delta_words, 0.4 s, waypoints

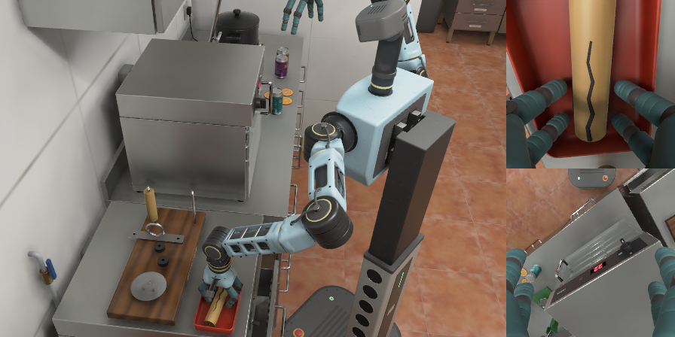R 157 584 1403, 0 100 0, -67 0 -74, 112, tips 19 -66 131, 19 66 131, -19 66 131, -19 -66 131. L -74 1154 832, 0 100 0, -96 0 29, 41, tips 18 29 131, 19 -29 131, -19 -29 131, -19 29 131. Base. Camera 1178, 1 64 77, 100 -1 0

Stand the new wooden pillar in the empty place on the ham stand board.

R right 0 L right 2 up 120 away 14 ccw 9 open 1t500500500i500500500m500500500r500501500 B500500500
